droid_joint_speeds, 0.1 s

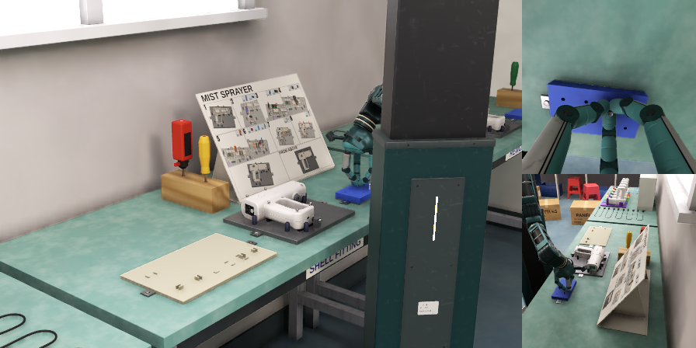R joints 4 3 75 35 -97 61, 352 44 36, 0 0 -100, 40 -92 0, 0, tips 0 -6 152, 8 4 151, -7 4 151. Torso joints 820. Base. Camera -1553 505 674, 95 -9 -30, -10 -100 0

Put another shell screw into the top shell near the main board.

[0.00, -0.05, 0.22, 0.02, -0.14, 0.10, 1.00, 0.000, 0.000, 0.000, 0.000, 0.000, 0.000, 0.000, 0.000, 0.000, 0.000, 0.000, 0.000, 0.00]
